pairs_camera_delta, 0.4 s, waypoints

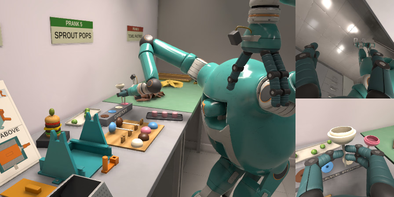R -146 -23 1293, -75 15 64, 61 -21 77, 1, tips 0 -11 129, 12 7 130, -12 8 130. L 239 -17 546, -3 97 26, -35 -25 90, 126, tips 0 75 145, 12 -74 147, -12 -74 147. Base. Camera 1283, 3 -97 -26

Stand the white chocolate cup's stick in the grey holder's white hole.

R: position x=-15 y=+2 z=+25 rotation rx=+5.1 ry=-0.2 rz=+9.1 grip=-1 thumb thumb_x=+0 thumb_y=+3 thumb_z=-2 index index_x=+0 index_y=-3 index_z=-2 middle middle_x=+0 middle_y=-3 middle_z=-2 | L: position x=+0 y=+0 z=+0 | base forward=+0 left=+0 turn_left=+0.0
